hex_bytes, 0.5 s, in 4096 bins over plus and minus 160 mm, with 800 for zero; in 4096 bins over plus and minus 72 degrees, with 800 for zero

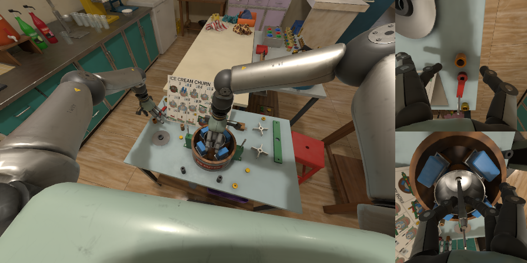R 86 557 345, -1 100 -6, -26 -6 -96, 10, tips 0 -15 144, 23 78 145, 0 13 146, -23 81 144. L -302 674 575, 4 100 -2, -92 4 40, 75, tips 0 47 145, 23 -96 134, 0 -46 147, -23 -102 129. Base. Camera 736, 0 83 56, 100 0 0

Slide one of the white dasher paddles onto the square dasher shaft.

7FB814718800800800ABE80071A8048009007678008E58048008E176B800800800800800800658800800800800800800800800800800800800800800800
